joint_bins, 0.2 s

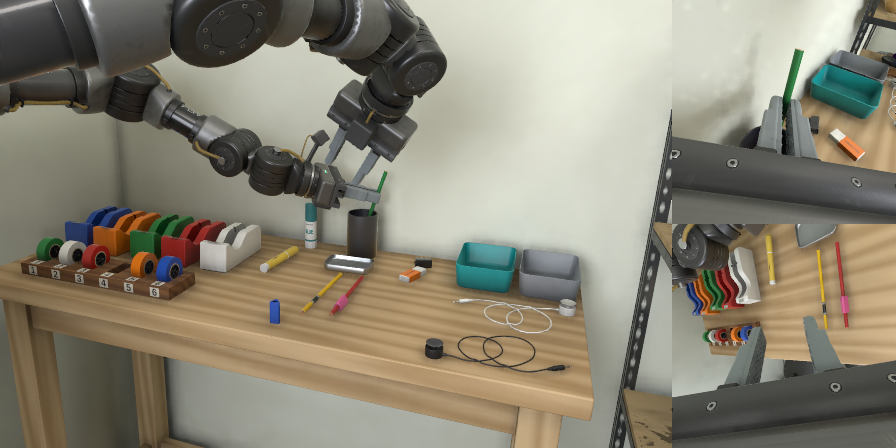R joints 111 0 -130 46 -16 65 -40, 677 37 239, -12 63 -77, 66 -53 -53, 40. L joints 91 33 -123 74 8 -29 -79, 833 257 129, 95 -18 -26, -22 -97 -14, 6. Torso joints 671. Camera 336 -746 404, 37 88 -29, 93 -38 2

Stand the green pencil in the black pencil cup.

128 128 128 128 128 128 128 92 127 128 128 127 129 128 128 1 128
